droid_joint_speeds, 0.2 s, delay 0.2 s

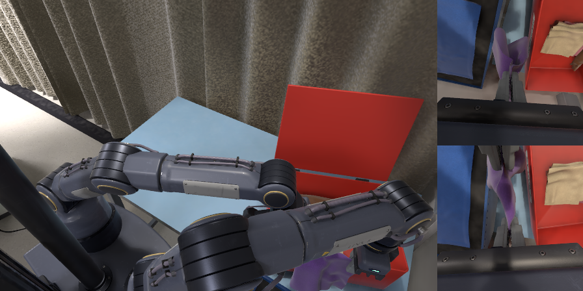R joints 38 8 6 80 -20 83 -144, 354 -508 250, -4 -2 -100, 92 40 -4, 4. L joints -77 70 -30 36 24 68 172, 316 -422 264, 15 -44 -88, 93 38 -3, 3. Torso joints 515. Base. Camera -14 -437 868, 53 45 -72, 65 -76 0

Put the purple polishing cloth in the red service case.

[-0.11, 0.31, -0.01, -0.11, -0.26, -0.01, 0.15, 0.99, 0.13, 0.19, -0.05, -0.09, 0.29, -0.08, -0.04, 0.99, 0.003, 0.000, 0.000, 0.00]
